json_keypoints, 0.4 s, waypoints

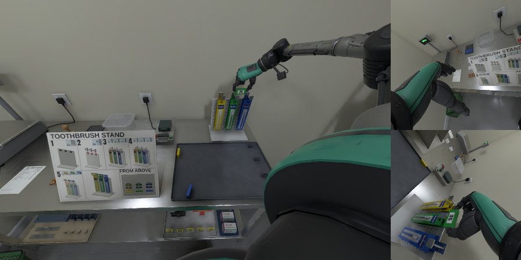R 511 -578 337, 38 -23 -89, 51 86 -1, 32, tips 15 12 124, 15 73 125, 6 44 63, -10 43 56, -22 42 51. L 459 291 485, 0 1 -100, -100 0 0, 96, tips 15 12 123, 21 -106 124, 4 -106 125, -13 -107 122, -28 -104 102. Base. Head -31 39. Camera 75 -45 602, 66 -40 -63, -52 -85 0
{"right": {"points": [465.1, -549.8, 443.9, 497.6, -600.2, 336.8, 524.0, -555.4, 336.3], "thumb": [14.7, 11.7, 124.3], "index": [15.0, 73.1, 125.3], "middle": [6.1, 44.5, 63.1], "ring": [-10.1, 43.3, 55.6], "little": [-22.0, 42.1, 50.5]}, "left": {"points": [458.8, 290.4, 605.2, 400.9, 291.0, 485.2, 516.9, 291.2, 485.2], "thumb": [15.1, 12.0, 123.1], "index": [21.1, -105.7, 124.2], "middle": [4.0, -106.2, 125.3], "ring": [-12.5, -106.9, 121.5], "little": [-28.1, -104.4, 102.2]}, "base": [0.0, 0.0, 0.000], "head": [-0.548, 0.680]}

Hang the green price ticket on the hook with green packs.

{"right": {"points": [465.9, -547.7, 442.8, 502.6, -591.6, 335.7, 521.3, -560.1, 335.5], "thumb": [16.3, 30.0, 121.6], "index": [17.1, 55.2, 121.2], "middle": [6.1, 44.6, 63.1], "ring": [-10.3, 43.5, 55.4], "little": [-21.7, 42.1, 50.5]}, "left": {"points": [458.7, 291.1, 605.1, 400.7, 291.6, 485.1, 516.7, 291.8, 485.1]}}
